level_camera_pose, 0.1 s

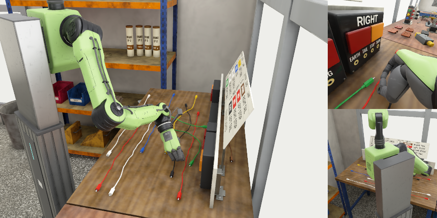R 81 669 897, 44 90 -4, 0 -4 -100, 0, tips 17 39 106, 19 51 108, 7 44 68, -10 41 61. Base. Camera 697, 0 44 90, 100 0 0
R520667474544590496500496400000t500500500i500500500m500500500r500500500 B500500500

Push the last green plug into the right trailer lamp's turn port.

R524668475543590495499495400000t500501499i501497498r500500501
